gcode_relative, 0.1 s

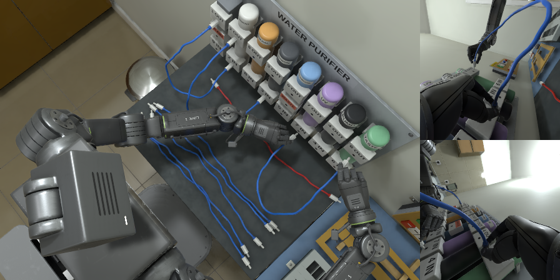R 560 -273 310, 62 58 -53, 0 67 74, 4, tips 13 28 105, 13 51 105, 5 38 52, -9 36 47, -18 35 43. L 563 -113 150, 62 -55 -56, 0 71 -70, 3, tips 12 -28 105, 13 -50 106, 6 -38 53, -8 -36 47, -18 -35 43. Base. Camera 183 -177 1286, 17 19 -97, 74 -67 0

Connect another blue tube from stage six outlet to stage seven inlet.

T1 G91 G1 X1.8 Y0.6 Z0.0 A0.1 B-0.2 C-1.2 S0.0
T2 G91 G1 X0.7 Y0.4 Z0.2 A0.0 B-0.8 C0.6 S0.4
